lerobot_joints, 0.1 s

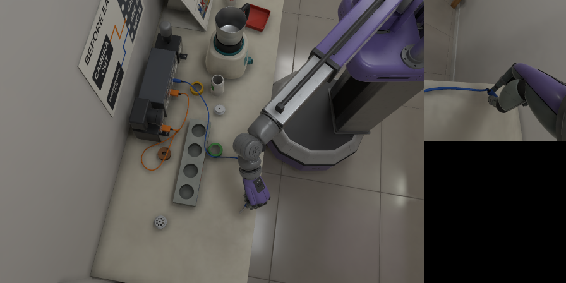R joints -46 82 202 41 -62 -105, 496 615 53, 29 26 -92, -64 77 2, 0, tips 14 36 122, 17 59 122, 7 32 71, -8 29 65, -17 31 56. Torso joints 700. Base. Camera 639 785 1169, -2 -32 -95, -100 1 2
{"j1.pos": -45.9, "j2.pos": 81.8, "j3.pos": 201.6, "j4.pos": 41.1, "j5.pos": -61.8, "j6.pos": -105.0, "grip.pos": 0, "thumb_x.pos": 13.8, "thumb_y.pos": 36.0, "thumb_z.pos": 122.0, "index_x.pos": 16.5, "index_y.pos": 59.5, "index_z.pos": 121.8, "middle_x.pos": 6.7, "middle_y.pos": 32.1, "middle_z.pos": 71.2, "ring_x.pos": -7.8, "ring_y.pos": 28.6, "ring_z.pos": 64.5, "little_x.pos": -16.6, "little_y.pos": 31.0, "little_z.pos": 56.4, "t1.pos": 700.4, "forward.pos": 0.0, "left.pos": 0.0, "turn_left.pos": 0.0}

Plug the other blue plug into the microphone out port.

{"j1.pos": -43.2, "j2.pos": 84.6, "j3.pos": 190.4, "j4.pos": 43.9, "j5.pos": -61.4, "j6.pos": -107.1, "grip.pos": 0, "thumb_x.pos": 15.8, "thumb_y.pos": 44.8, "thumb_z.pos": 118.8, "index_x.pos": 16.3, "index_y.pos": 55.9, "index_z.pos": 120.6, "middle_x.pos": 6.7, "middle_y.pos": 33.0, "middle_z.pos": 71.3, "ring_x.pos": -7.9, "ring_y.pos": 28.6, "ring_z.pos": 63.4, "little_x.pos": -16.2, "little_y.pos": 31.3, "little_z.pos": 58.2, "t1.pos": 700.4, "forward.pos": 0.0, "left.pos": 0.0, "turn_left.pos": 0.0}
